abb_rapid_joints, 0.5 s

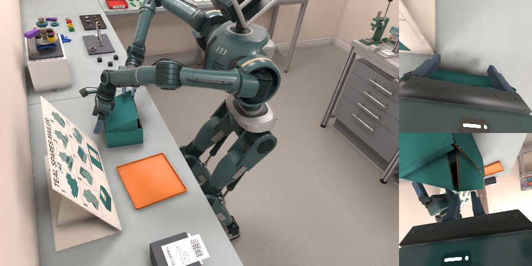R joints 117 47 -143 117 -129 -13 35, 454 -72 138, 30 84 -44, -95 32 -3, 26. L joints 101 -2 -125 65 -85 54 67, 595 -23 56, 37 0 -93, -4 -100 -1, 110. Torso joints 348. Base. Camera 589 1096 915, -28 -71 -64, -95 31 8
T_ROB_R: MoveAbsJ [117.0,47.1,-142.8,117.1,-128.8,-13.1,34.6], vmax, fine, tool0;
T_ROB_R: g_MoveTo 25.6;
T_ROB_L: MoveAbsJ [101.4,-2.5,-125.4,65.0,-84.5,53.9,66.7], vmax, fine, tool0;
T_ROB_L: g_MoveTo 110.0;
Set_torso [347.7];
Set_base [0.0,0.0,0.0];

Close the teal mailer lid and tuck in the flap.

T_ROB_R: MoveAbsJ [107.6,47.4,-137.5,115.3,-126.8,-7.4,30.9], vmax, fine, tool0;
T_ROB_L: MoveAbsJ [115.5,12.9,-123.0,84.4,-82.0,54.9,68.8], vmax, fine, tool0;
Set_torso [350.2];
Set_base [0.0,0.1,0.0];
